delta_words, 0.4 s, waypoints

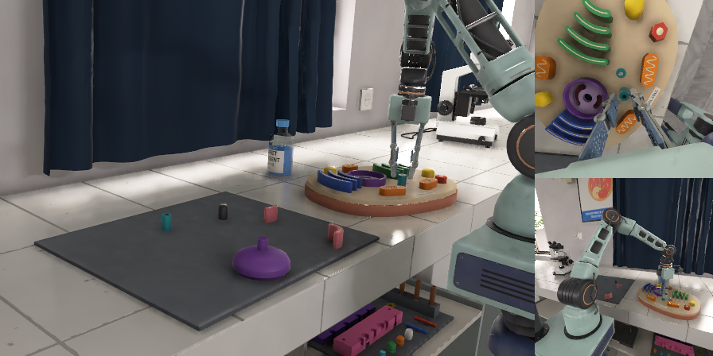R 353 313 1350, 0 100 0, 95 0 -30, 28. Base. Camera 400, 1 25 97, 100 -5 0

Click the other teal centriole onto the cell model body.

R left 50 up 40 near 30 tipaway 0 open 4 B500500500
